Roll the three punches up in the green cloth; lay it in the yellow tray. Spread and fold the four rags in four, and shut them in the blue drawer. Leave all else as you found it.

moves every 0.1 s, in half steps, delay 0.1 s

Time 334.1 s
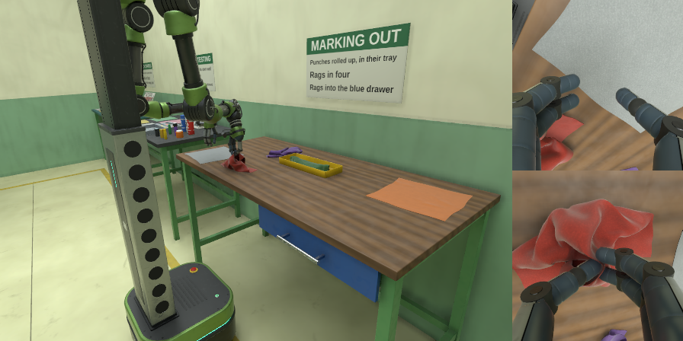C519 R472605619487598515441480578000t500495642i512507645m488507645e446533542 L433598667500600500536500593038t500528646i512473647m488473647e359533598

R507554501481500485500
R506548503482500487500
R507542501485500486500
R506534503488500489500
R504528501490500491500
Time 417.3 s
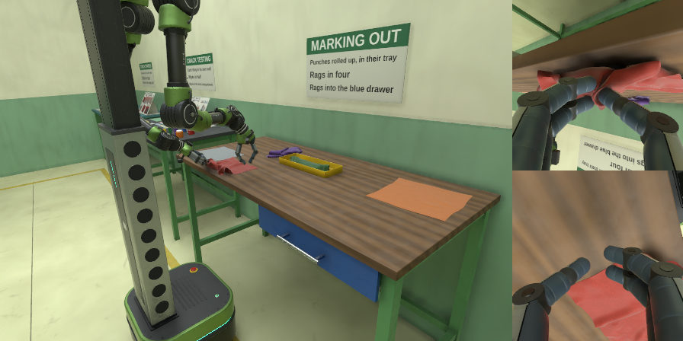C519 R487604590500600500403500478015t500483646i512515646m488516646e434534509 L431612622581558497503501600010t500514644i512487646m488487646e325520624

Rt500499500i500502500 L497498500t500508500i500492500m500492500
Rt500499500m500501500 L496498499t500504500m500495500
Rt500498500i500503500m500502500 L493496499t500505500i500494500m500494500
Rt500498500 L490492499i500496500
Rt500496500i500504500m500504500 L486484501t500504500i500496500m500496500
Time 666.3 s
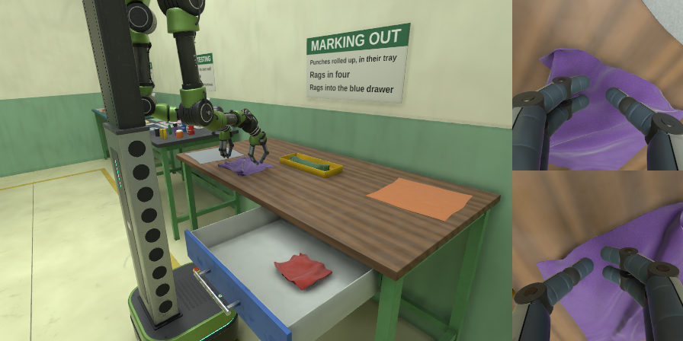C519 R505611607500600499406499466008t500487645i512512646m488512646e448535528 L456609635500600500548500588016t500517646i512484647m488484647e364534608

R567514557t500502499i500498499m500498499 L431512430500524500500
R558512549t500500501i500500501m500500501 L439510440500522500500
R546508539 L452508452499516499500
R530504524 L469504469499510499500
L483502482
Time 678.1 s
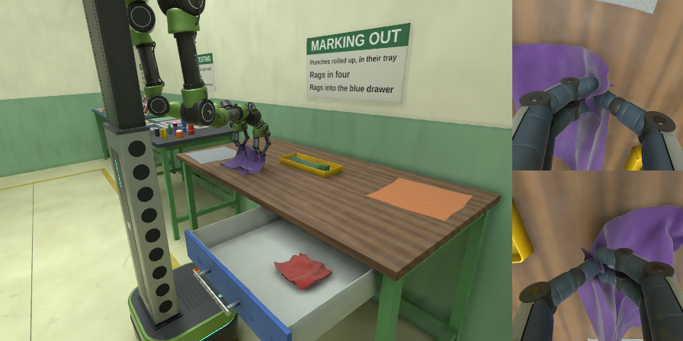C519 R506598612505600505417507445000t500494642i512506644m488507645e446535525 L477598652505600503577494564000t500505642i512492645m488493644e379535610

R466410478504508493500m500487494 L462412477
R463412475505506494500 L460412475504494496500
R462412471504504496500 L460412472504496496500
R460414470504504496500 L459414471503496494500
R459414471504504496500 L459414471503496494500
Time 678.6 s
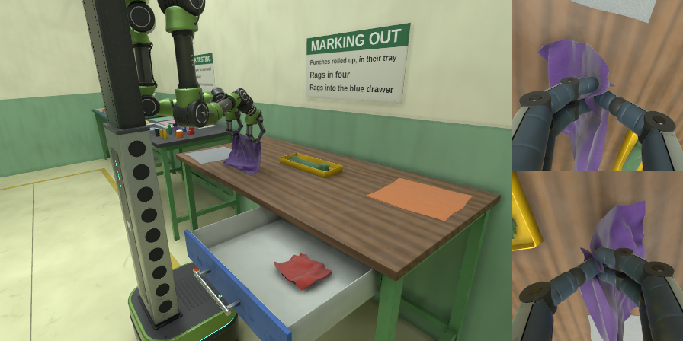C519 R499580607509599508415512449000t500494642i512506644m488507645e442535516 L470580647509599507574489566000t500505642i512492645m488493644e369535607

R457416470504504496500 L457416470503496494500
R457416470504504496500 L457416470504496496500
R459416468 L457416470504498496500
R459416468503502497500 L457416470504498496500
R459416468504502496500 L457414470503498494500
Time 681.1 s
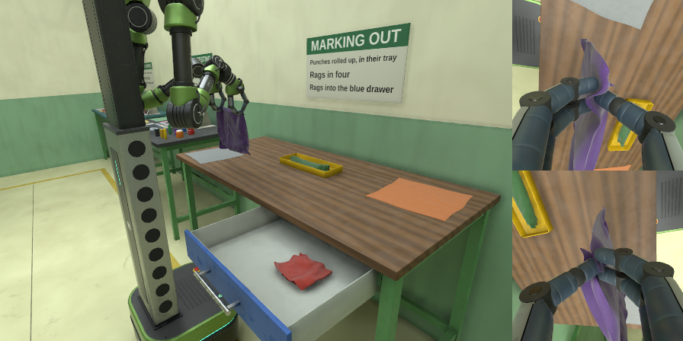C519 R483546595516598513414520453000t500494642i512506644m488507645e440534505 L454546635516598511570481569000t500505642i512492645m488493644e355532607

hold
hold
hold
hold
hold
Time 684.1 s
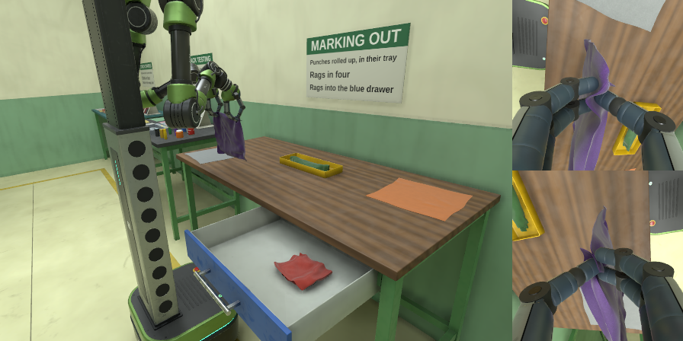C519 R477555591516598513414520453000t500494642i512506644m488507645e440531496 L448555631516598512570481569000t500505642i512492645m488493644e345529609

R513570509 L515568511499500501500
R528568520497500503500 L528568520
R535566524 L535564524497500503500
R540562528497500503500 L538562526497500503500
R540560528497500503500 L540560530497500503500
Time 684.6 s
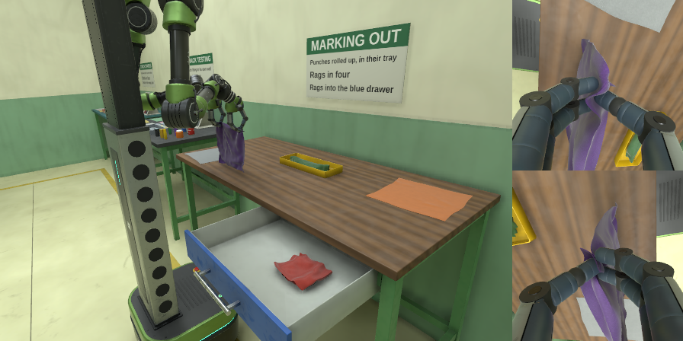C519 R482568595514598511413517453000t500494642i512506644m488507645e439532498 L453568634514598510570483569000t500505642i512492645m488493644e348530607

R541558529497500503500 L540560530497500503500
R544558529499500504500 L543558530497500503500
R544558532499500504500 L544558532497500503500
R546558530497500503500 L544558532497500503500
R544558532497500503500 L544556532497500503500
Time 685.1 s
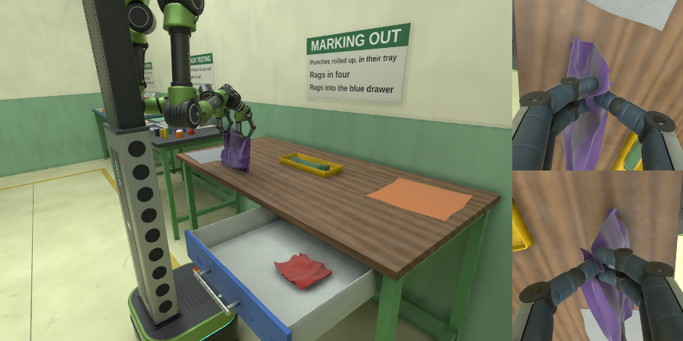C519 R491580601511599509413514453000t500494642i512506644m488507645e439534507 L462580640512599508570486570000t500505642i512492645m488493644e358533606

R543558530497500503500 L543556530497500503500
R543556530497500503500 L543556530496500504500
R543556530499500504500 L541556532
R543556530497500506500 L543556530497500506500
R544558529496500504500 L543556530
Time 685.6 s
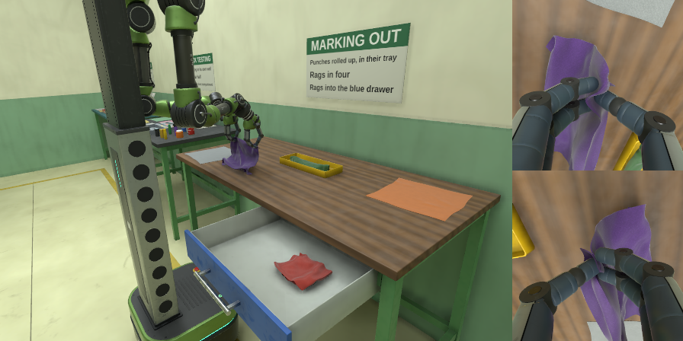C519 R499592607508599507413510452000t500494642i512506644m488507645e442535517 L470592647509599506571490570000t500505642i512492645m488493644e370535608

R543556530496500504500 L543558530497500506500
R541556529496500504500 L543558530496500504500
R541556529 L541558532496500504500
R543558530496500504500 L541556532496500504500
R541558529497500506500 L541556529496500504500
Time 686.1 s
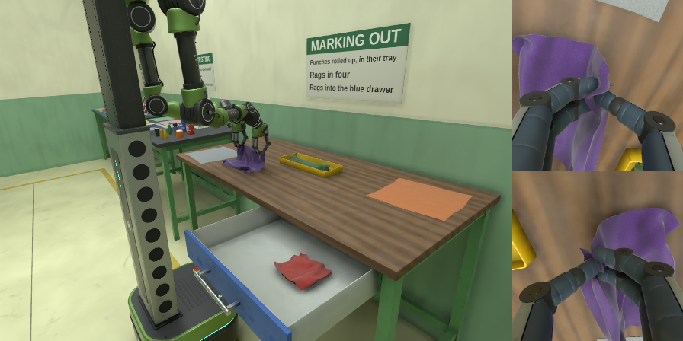C519 R508603614505600504412506452000t500494642i512506644m488507645e448535528 L479604653505600503571494570000t500505642i512492645m488493644e383535612

R541558529496500507500 L541558529495500506500
R540556528496500507500 L538556529495500506500
R537554525495500506500 L534554525496500507500
R528546517 L525546520
R518538510 L516538512
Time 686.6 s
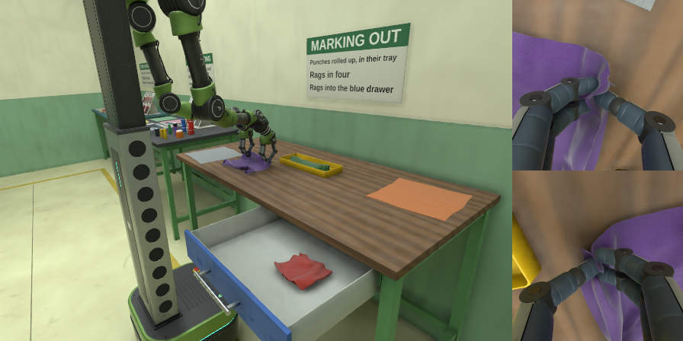C519 R516615619500600500412500452000t500494642i512506644m488507645e456532541 L487615659500600500571500570000t500505642i512492645m488493644e396533617

R507528504 L509528505
R503520503 L503520503
R500512500 L500512500
hold
hold
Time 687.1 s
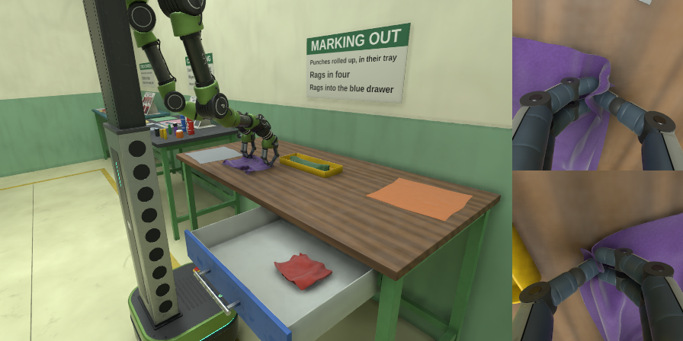C519 R517619620500600500412500452000t500494642i512506644m488507645e458532544 L488619660500600500571500570000t500505641i512492645m488493644e400532618

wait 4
L499500499
hold
hold
R499502499 L500502500
R500504497
R501504499t500509496i500493497m500492496 L500502500t500492497i500508497m500507498
Rt500498501i500502501m500501500 L501502501t500503501i500499500m500498500
R503502500t500491503i500508502m500507502 Lt500510504i500494502m500493502
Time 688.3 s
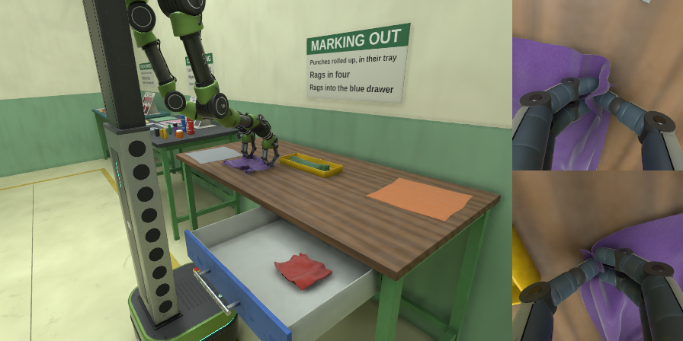C519 R517619620500600500412500452000t500494642i512506644m488507645e458531544 L488619660500600500571500570000t500505642i512492645m488493645e400532619

R503502500t500489503i500510502m500509502 L503502503t500513504i500491502m500491502
R503502500t500488503i500511502m500510502 Lt500514504i500490502m500490502
R503502500t500489502i500510502m500509501 L500504503t500514503i500490502m500491502
R503502500t500489502i500510502m500509501 L500504503t500514502i500491501m500491501
R503504500t500489501i500511501m500509500 L502506504t500514502i500491501m500491501
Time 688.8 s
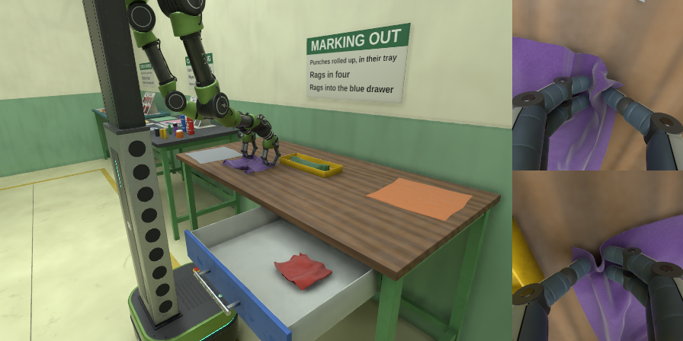C519 R518619621500600501412500452018t500481645i512517646m488517647e459531545 L489619660500600500571500570017t500517645i512483647m488483647e401532619

R503504500i500510501m500508500 Lt500512502i500492501m500492501
R501504501t500492500i500510500m500507500 L503506503t500511501i500492500m500492500
R501504501m500501500
R501504501i500505500m500500499 L501506501t500508501i500493500m500494500
R503504500t500502500i500499500m500499500 L500506503t500504500i500498500m500498500
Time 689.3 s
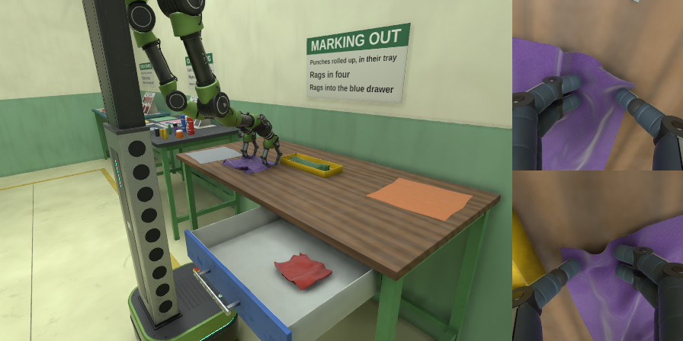C519 R519619621500600500412500452037t500472645i512527646m488526647e460531545 L490619661500600500571499570038t500528645i512473647m488473647e402531619

R504504501t500508498i500494499m500496499 L500506503t500495499i500505499m500505499
Rt500511498i500491499m500493499 L500506503t500489497i500510498m500509498
R504504501t500509498 L503506503t500487497i500511498m500511498
Rt500502500i500498500m500498500 L501504501t500493499i500505499m500505499
R503502500t500494501i500504501m500504501 L501502501t500499501
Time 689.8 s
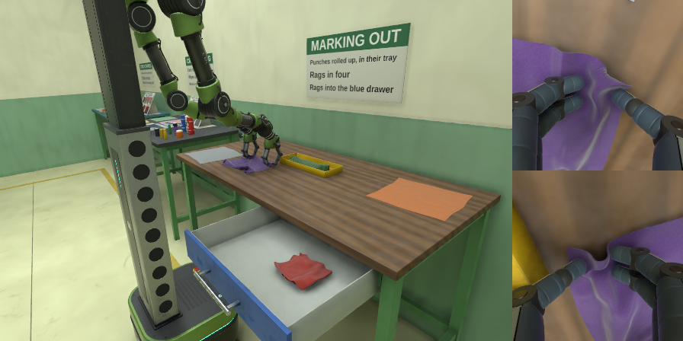C519 R520619622500600500412500452021t500481643i512520645m488520645e461530546 L490619662500600500571500570022t500519643i512481645m488480645e403531620

Rt500490502i500508501m500508501 Li500500501m500500501
Rt500490502i500508502m500508501 Lt500503502i500499501m500499501
R499502499t500491502i500508502m500508501
Rt500493501i500507501m500506501
Rt500494501i500506501 Lt500503502i500499501
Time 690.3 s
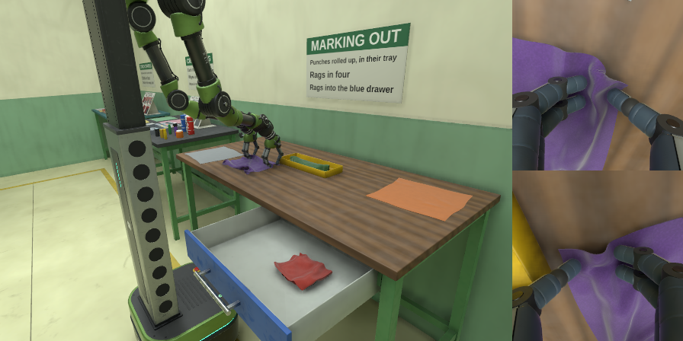C519 R520619622500600500412500452038t500472645i512526646m488528646e461530547 L491619662500600500571500570021t500519644i512481646m488480646e404531620

Ri500506501m500503501 Lm500499501
Rm500502501
Rt500502500i500499500m500499500
Rt500507498i500495499m500495499 Li500501500m500501500
Rt500511498i500492499m500493499 Lt500503501
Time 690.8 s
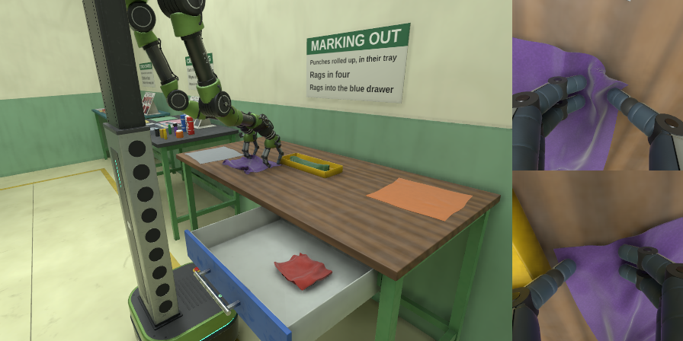C519 R521619622500600500412500452043t500469646i512529646m488529647e461530547 L491619662500600500571499570021t500519644i512480646m488480646e404531620

R497498497t500508498i500494499 L497500497t500505501i500498500m500498500
R497490497t500503500i500497500m500497500 L497492497t500506501i500496500m500497500
R497478497t500498500i500501500m500501500 L497482497t500512501i500489500m500490500
R494468497t500494501i500505501m500504500 L496470496t500511501
R490460493t500492501i500507501m500506500 L491460495
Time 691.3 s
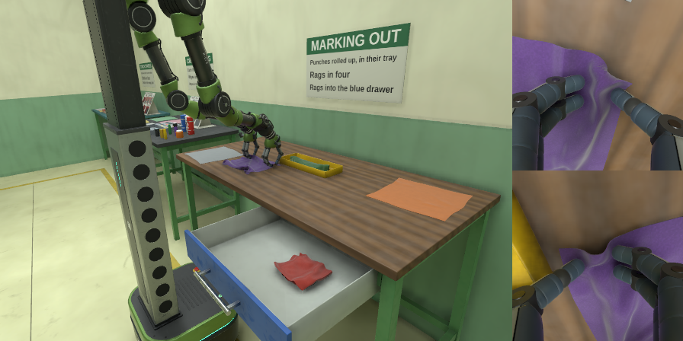C519 R520618622500600500412500452030t500476644i512524645m488524646e460531545 L491618662500600500571500570035t500527645i512475646m488475646e402532620

R487458491m500505501 L487456491t500503500
R485462489t500496501 L485460489
R487468491 L485468489
R490480493
hold
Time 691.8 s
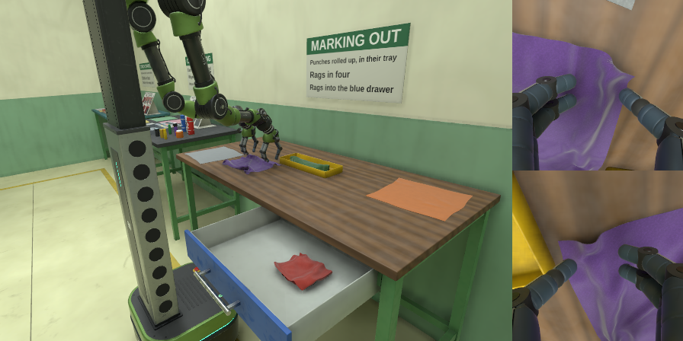C519 R518610620500600500412500452043t500469645i512530646m488530647e457532541 L488610661500600500571500570044t500531646i512470646m488470646e398533618

R497496497
hold
hold
R501500501500502500500t500501500m500499500 L487496491t500499500
R506502503500504500500t500505499i500497500m500496499 L473496482t500495499i500503500m500503500
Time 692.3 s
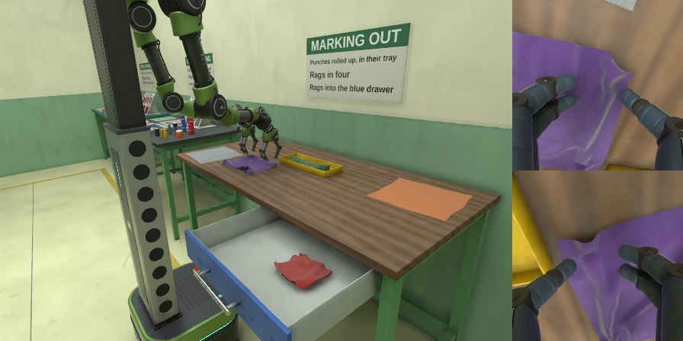C519 R518610620500600500412500452044t500469645i512530646m488530647e457532541 L488610661500600500571500570044t500531646i512470646m488470646e397533617

R510504507500506500500t500503500m500496500 L456494468t500497500
R512506508500508500500t500505500i500496500m500495500 L443492459t500496499
R513508509500508500500t500504500i500496500m500496500 L432492453t500490498i500508499m500508499
R515508511500508500500t500508500i500492500m500495500 L428492449t500496500i500504500m500504500
R516508509500508500500t500504500i500491500m500495500 L428492449t500497501i500504501m500504501
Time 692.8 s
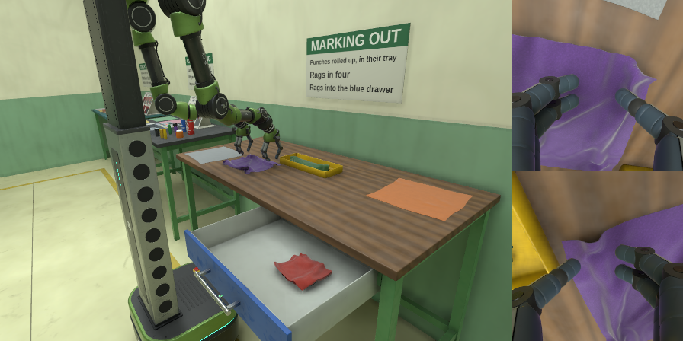C519 R520611622500600500410500456033t500475645i512525646m488524647e459531544 L479609654500600500571500570031t500523644i512475646m488476646e385535612

R516508509500508500500t500507500m500492500 L428492449t500498502i500503501m500503501
R516510509500508500500m500495500 L428494449t500497501i500504501m500504501
R513512509500508500500i500496500m500495500 L428496449500496500500t500497499i500503499m500503499
R509516505t500504500i500496500m500495500 L428502449500492500500t500490496i500509497m500509497
R504520504t500502500i500499500m500498500 L428508449500486500500t500498500i500501500m500502500
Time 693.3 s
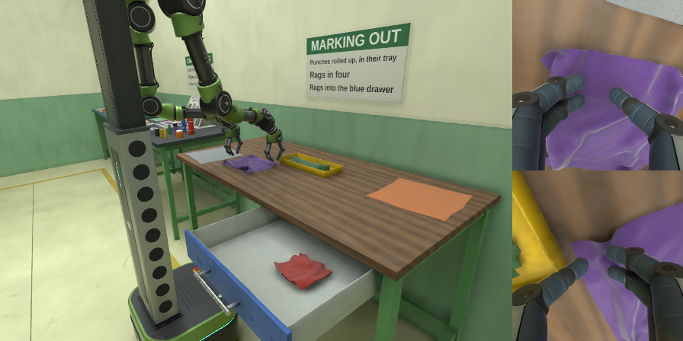C519 R523613624499600500408499461017t500483645i512516646m488517647e462529549 L465608644500600500571500571022t500520645i512480646m488481646e369535608

R501524501t500509497i500494498m500493498 L429512450499482501500t500496499i500503499m500503499
R501526499t500502499i500498499m500498499 L432514450499482501500t500502502i500500501m500500501
R500522500t500507497i500494498m500494498 L441514458500484500500t500499500m500501500
R499518499t500499501i500501501m500500501 L453512466500486500500t500495498i500504499m500504499
R499512499t500503499i500498499m500497499 L471506479t500499500i500500501m500500501
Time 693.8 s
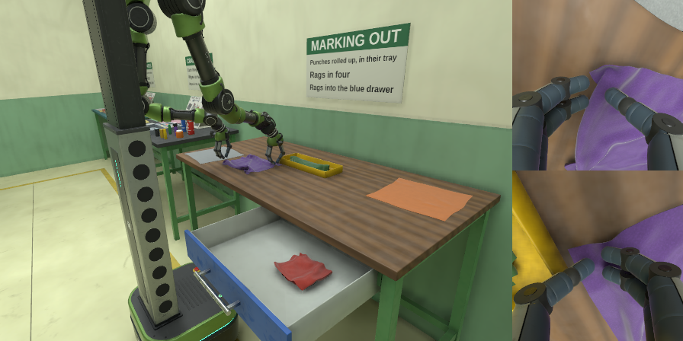C519 R524618624499600500408499462004t500489643i512511645m488511645e464528551 L452610634500600500562500578015t500516645i512483646m488484646e358533607

Rt500495502i500503501m500503501 L484504488t500497499i500503499m500502499
Rt500496502i500502501 Lt500502501i500499500m500499500
Rt500495503 Lt500503502i500500501m500499501
Rt500496502 Li500499501
Rt500496502i500500501
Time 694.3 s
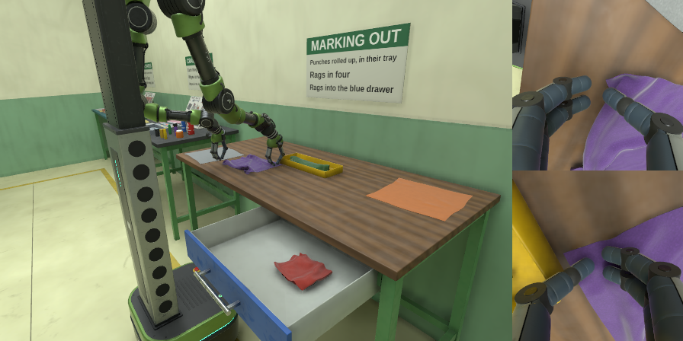C519 R524619624500600500408500462009t500487645i512513646m488513646e464528551 L449611632500600500560500580015t500517646i512484647m488484647e356533607

Lt500501500
hold
Rt500497501 L501506499497500503500
L507512498493500507500
L510522498492500512500
L513528498491500513500
L508532500492500512500
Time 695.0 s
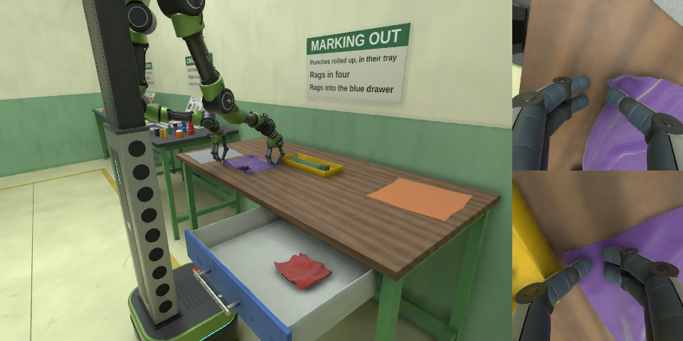C519 R524619624500600500408500462009t500486646i512512646m488513646e464528552 L450613632496600497560505580016t500517645i512484647m488484647e361533607

Ri500501501 L506528500
L501522499
L499516499
Ri500502500 L499510499
hold
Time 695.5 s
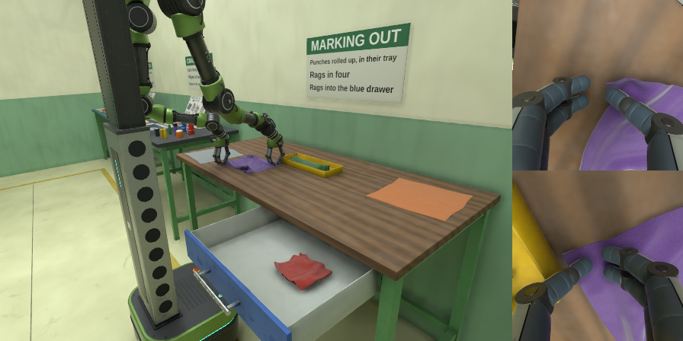C519 R524619624500600500408500462009t500486646i512512647m488513646e464528552 L451618632492599494560510580016t500517645i512484647m488484647e364534608

Rt500497500
hold
Ri500502501
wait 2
Rt500502499i500499500m500499500 L494500497
Rt500506498i500497499m500497499 L489500498t500501501
L480500498
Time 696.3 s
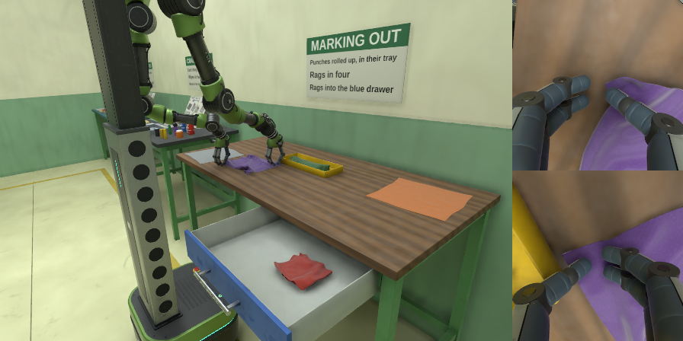C519 R524619624500600500408500462008t500487645i512512646m488512646e464528552 L451619632492599494560510580016t500517645i512484647m488484647e364534608

Ri500497499m500497499 L472500499
L467502498
Rt500500501 L464502498t500501500
Rt500499501i500500501m500501501 L464502498
Rt500498501i500501501 L464502498
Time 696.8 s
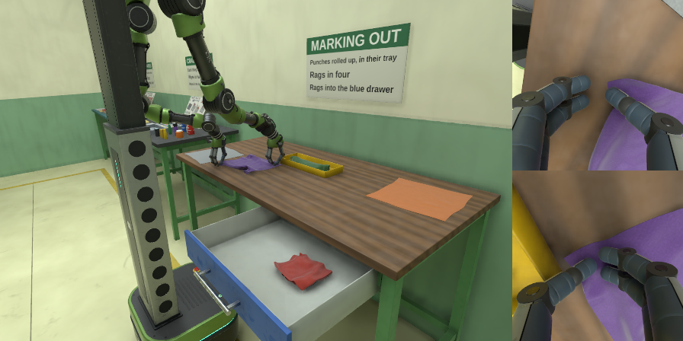C519 R524619624499600500408499462002t500490644i512510645m488510645e464528552 L445618632492600494560510580016t500517646i512484647m488484647e359533606

L469502499
L474502499
L483502498
hold
Rt500499501
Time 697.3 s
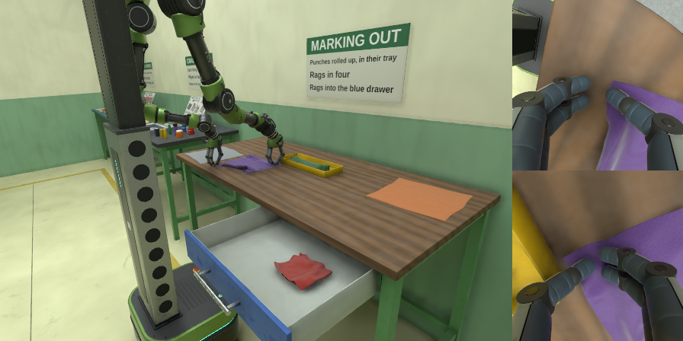C519 R524619624499600500408499462004t500489645i512510646m488511646e464528552 L441619632492600494560510580016t500517645i512484647m488484647e355532606

hold
hold
R499490499i500502501m500501501 L497492497503500497500t500502500i500499500m500499500
R497482497t500497501i500503501m500503501 L499482499505500494500t500503500i500497500m500498500
R493470493t500495500i500505500m500504500 L506470503508500488500t500503500
R484462485t500495500i500505500m500504500 L517464508509500487500t500499500i500499500m500499500
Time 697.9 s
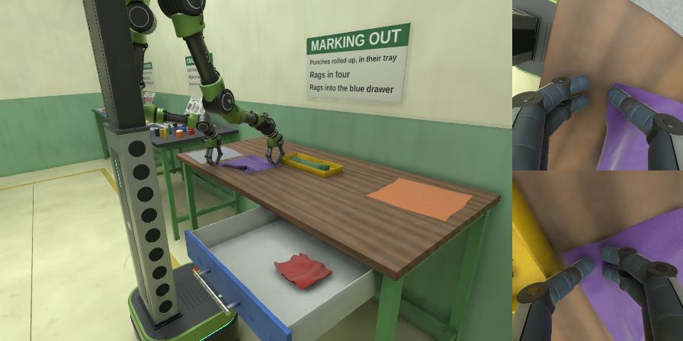C519 R524617624499600500408499462009t500486646i512512646m488513647e463529550 L441617632495600496560506580020t500520646i512482647m488483647e353532606

R469462475m500503500 L536466519508500488500t500499500
R454468461 L558472531t500497500i500502500m500502500
R444476452 L576478541t500497499i500503499m500504499
R438480447 L582482546t500497500i500503500m500503500
R435480447 L585482549t500497499i500502499m500503499
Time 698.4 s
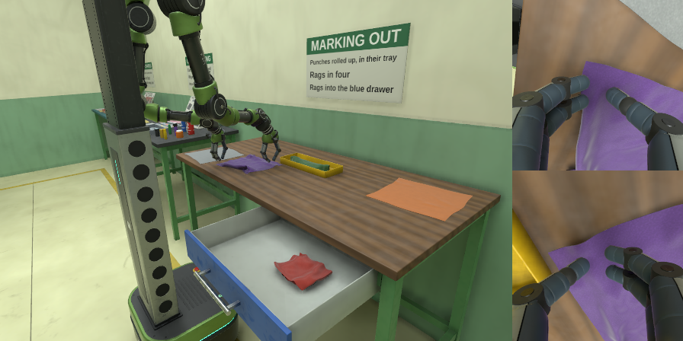C519 R515611617500600500408500462015t500483646i512516646m488516647e455533539 L452611638500600499560501580015t500517645i512484646m488485647e360533606

R433480446 L585482549t500493498i500505499m500505498
R432482444 L585484546t500499500i500501500m500501500
R432486444500502500500 L585488546t500496499i500503499m500504499
R432492444 L583496548501502499500t500502501i500500501m500499501
R432500444500504500500 L585504549t500498500i500502500m500501500
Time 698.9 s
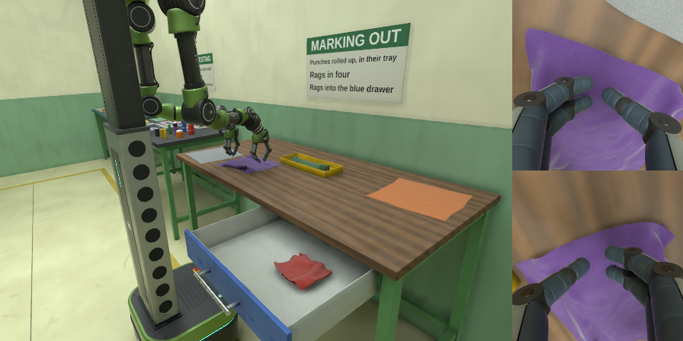C519 R502608606500600500407500462015t500483646i512516646m488516647e446535525 L469609648500600499560501580007t500512644i512487646m488489646e377535610

R432508444500504500500 L584510551501504499500t500502501i500500501m500498501
R432510444500504500500 L584514551500504500500
R430512443500504500500 L584514551500506500500t500502501
R432512444500506500500 L579514549
R439512451 L569512543501504499500
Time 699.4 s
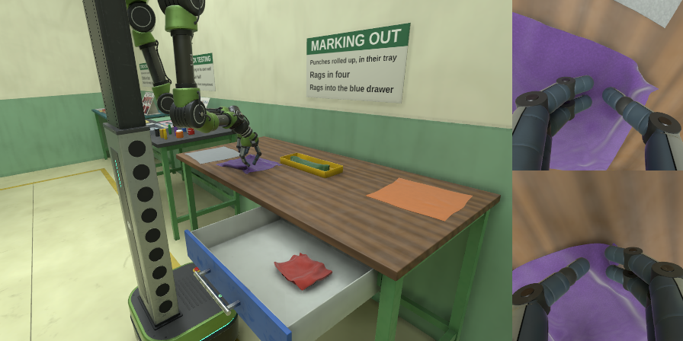C519 R489610595500600500406500465015t500483646i512516646m488516647e440534511 L485612659500600499563501578010t500514645i512487646m488487647e396533617

R453508463 L554510532
R469504475 L535506521501502499500
L518502510
hold
hold
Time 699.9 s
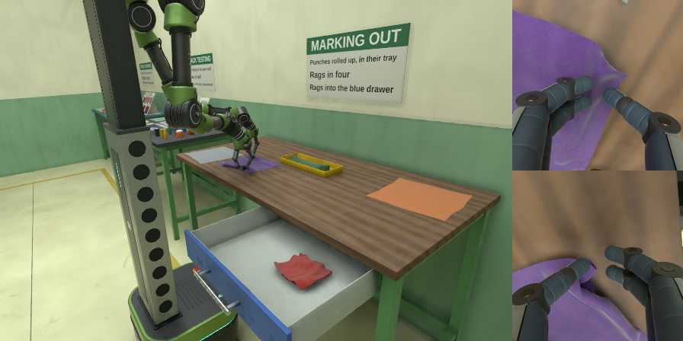C519 R483611590500600500406500466015t500483646i512516646m488516647e439533505 L493613663500600500564500577010t500514646i512487646m488487647e405531620

hold
hold
R507498507500498500500t500498500i500502500m500502500 L488496495500502500500t500502500i500498500m500498500
R518498516500494500500t500496500i500504500m500505500 L478494488500506500500t500504500i500495500m500496500
R530496530500488500500t500495500i500505500 L462492479500508500500t500506500i500494500m500494500
R540494539500484500500m500504500 L450490474500512500500t500503500i500496500m500496500
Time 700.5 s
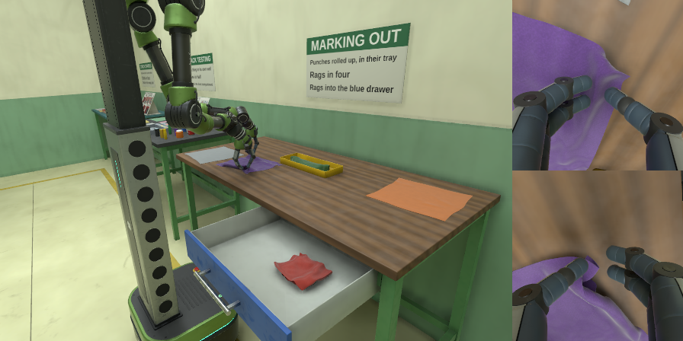C519 R485611592500600500407500464022t500480646i512519646m488519647e439534507 L490613662500600500565500576017t500518646i512484646m488484647e401532619

R546492547500480500500t500495500i500505500m500505500 L442490469500514500500t500506500i500493500m500493500
R549494547500478500500 L439490469500514500500t500504500i500496500m500496500
R551500548500478500500t500494500i500506500m500506500 L442496469500514500500t500508500i500492500m500492500
R552506547501480499500t500497500i500504500m500504500 L446500470500512500500t500503500i500497500m500497500
R553512545501480499500t500494500i500506500m500506500 L449506470500512500500t500508500i500492500m500492500
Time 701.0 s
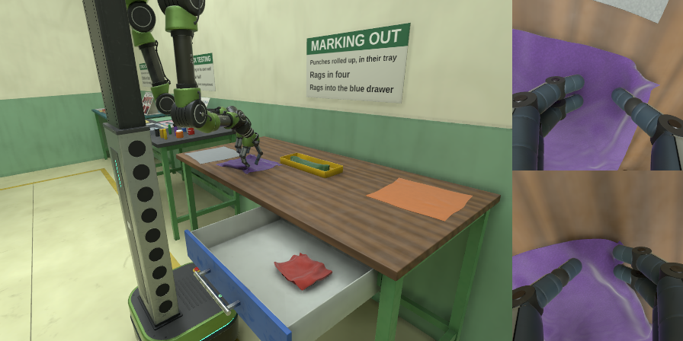C519 R495611602499600500413499451035t500473646i512526646m488526647e442535518 L480611656500600500572500569033t500526646i512476647m488476647e388534614

R552514544501480499500t500497500i500504500m500504500 L450508472500512500500t500503500i500496500m500496500
R545514537501482499500t500495500i500505500m500505500 L456508474500510500500t500507500i500493500m500493500
R534510531500486500500 L466506481500508500500
R521506519 L479504487
L488502492
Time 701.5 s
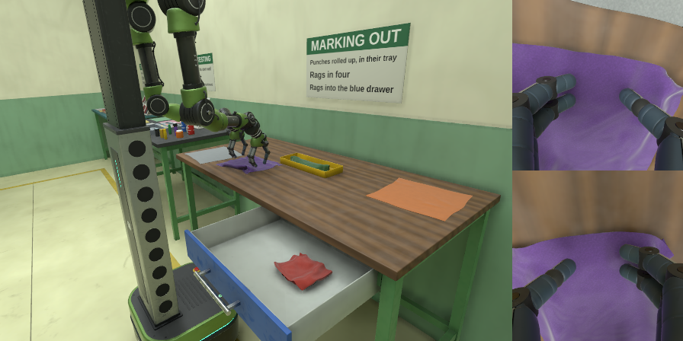C519 R503613609499600500419499442046t500468646i512531647m488531647e447535527 L472613652500600500576500565047t500533646i512469647m488468647e380535611

hold
hold
hold
R499506499501498499500 L499508499
R499514499 L499516499
R499522499 L499522499
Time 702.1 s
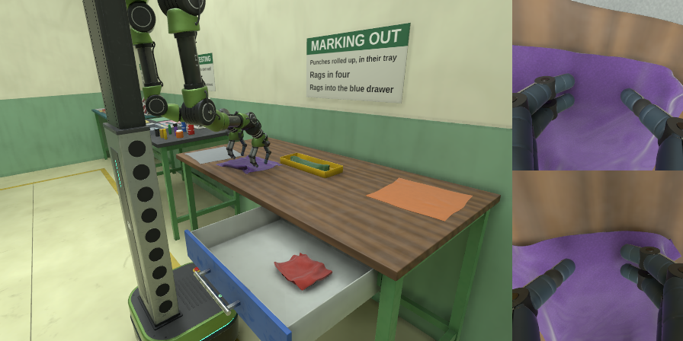C519 R504614609500600500420500441047t500467646i512532647m488532647e448535527 L471614651500600500577500564048t500533646i512468647m488468647e380535611

R499524499 L499524499
R499522499 L499522499
R499516499 L499518499
hold
R499504499
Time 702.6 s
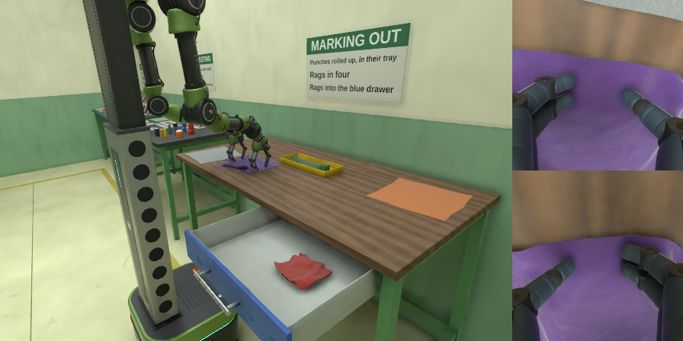C519 R504618609500600500420500440047t500467646i512532647m488532647e448535528 L471619651500600500577500564048t500533646i512468647m488468647e381535611

hold
hold
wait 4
R499502499 L499502499
R499504499 L499504499
R499506499 L499508499
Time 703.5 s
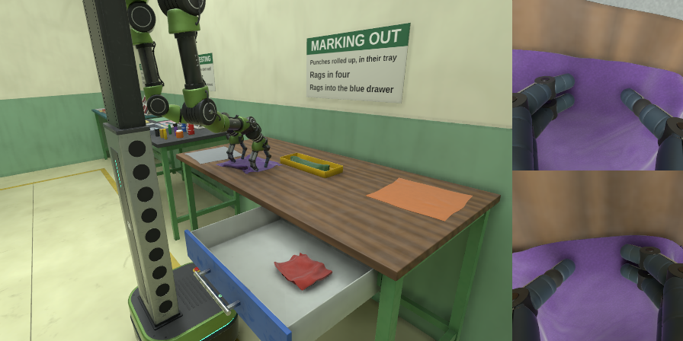C519 R504619609500600500420500440047t500467646i512532646m488532647e448535528 L471619651500600500577500564048t500533646i512468647m488468647e381535611

R499508499 L499508499
L499510499
L499508499
Rm500501500
Ri500501501
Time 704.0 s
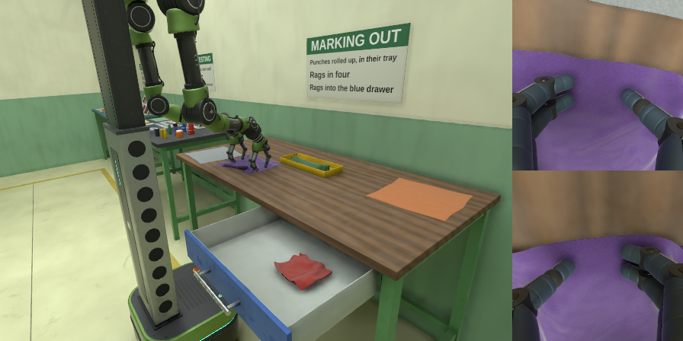C519 R504619609500600500420500440047t500467645i512532646m488532646e449535529 L471619651500600500577500564048t500533646i512468646m488468646e382535611

Rt500499500
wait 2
R499506499t500502500i500499500m500499500 L499506499t500497499i500501500m500501500
Rt500507499i500495500m500495500 Lt500492498i500505499m500505499
Rt500511498i500492499m500492499 Lt500488497i500509499m500509499
R500504497t500511498i500491499m500491499 L500504500500500500500t500488498i500510499m500510499
R501504499t500511497i500490498m500490498 L500504500t500488497i500511498m500511498
